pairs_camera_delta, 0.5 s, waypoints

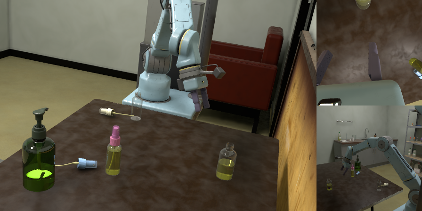R 119 5 1143, 22 98 3, -41 12 -90, 72. Base. Camera 588, 11 -93 -36

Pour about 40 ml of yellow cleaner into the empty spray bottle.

position x=+30 y=+63 z=-25 rotation rx=+0.3 ry=+19.8 rz=-4.2 | base forward=+0 left=+0 turn_left=+0.0
